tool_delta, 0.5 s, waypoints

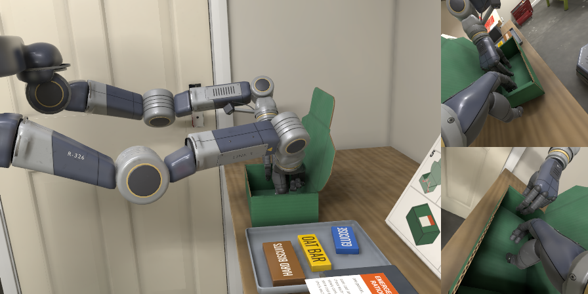R 125 408 934, 1 100 5, 13 -5 99, 29, tips 15 24 124, 24 69 125, 6 69 125, -10 40 66, -21 39 59. L 108 379 1068, 1 100 -1, -12 1 99, 34, tips 14 -22 124, 24 -71 125, 7 -71 125, -10 -40 65, -22 -40 57. Base. Camera 1247, -2 27 96, 100 6 0

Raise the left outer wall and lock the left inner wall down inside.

R499500493500500500528t500483500i500517500m500517500r500500500l500500500 L499500486500501501501t500500500i500499500m500499500r500500506l501501502 B500500500
